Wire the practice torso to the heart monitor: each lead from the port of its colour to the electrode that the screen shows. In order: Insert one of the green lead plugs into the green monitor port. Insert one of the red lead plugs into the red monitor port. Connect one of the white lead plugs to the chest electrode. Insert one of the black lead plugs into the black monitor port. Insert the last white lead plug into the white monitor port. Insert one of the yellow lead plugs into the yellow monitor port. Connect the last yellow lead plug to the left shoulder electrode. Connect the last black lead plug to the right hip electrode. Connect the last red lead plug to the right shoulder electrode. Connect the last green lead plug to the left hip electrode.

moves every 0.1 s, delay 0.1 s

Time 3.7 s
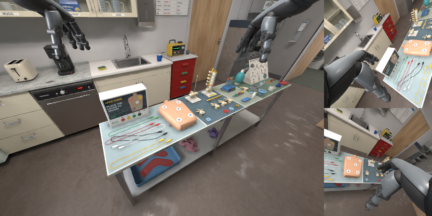C538 R572522350500600501503499600096t517487622i529606623m506607625r482607621e614532274 L430519349500600500496500400096t517513622i529394623m506393625r482393621e384527269 E502538

B502500417
B501500417
B501500415
B502500415
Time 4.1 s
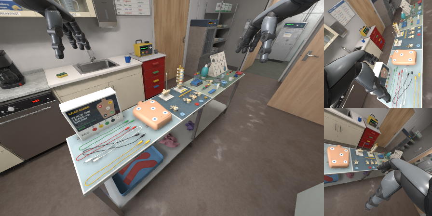C538 R572522350500600501503499600096t517487622i529606623m506607625r482607621e614532274 L431519349500600500496500400096t517513622i529394623m506393625r482393621e384527269 E502538

B502500415
L500500500 B502500418
B501500422
B501500425
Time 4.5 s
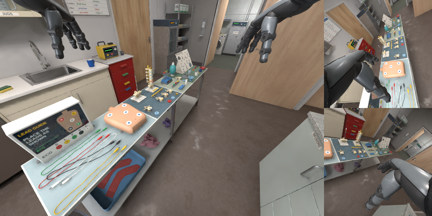C538 R572522350500600501503499600096t517487622i529606623m506607625r482607621e612532277 L431519349500600500496500400096t517513622i529394623m506393625r482393621e382527266 E502538

B501500430
B502500436
B502500442
B501500449
